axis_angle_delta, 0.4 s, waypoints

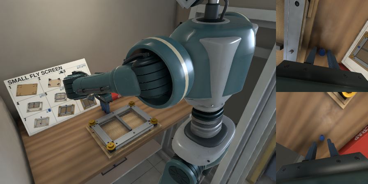R 439 -178 892, 0 -1 -100, 73 69 -1, 35. L 518 105 840, 0 1 -100, 100 -2 0, 35. Base. Camera -208 524 1479, 61 -58 -54, -71 -71 -4

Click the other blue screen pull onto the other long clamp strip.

right position: 0.0 0.0 0.0
left position: 0.1 0.0 0.2; rotation: -0.87 -0.25 -0.41 0.5; gripper: 0.9
base: -0.1 0.0 0.0
